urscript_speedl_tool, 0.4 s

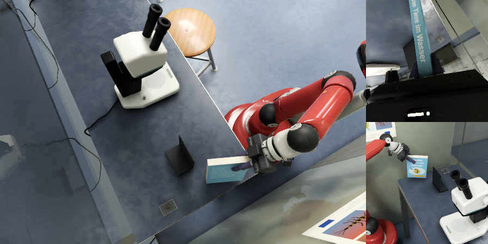R 171 768 122, -67 72 -19, 7 -20 -98, 22. Camera 952, 0 95 33, 100 0 0

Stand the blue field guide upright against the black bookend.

speedl(in_tool([-0.031, -0.021, 0.020, 0.55, -0.11, 0.41]), a=5)
rq_move(255)
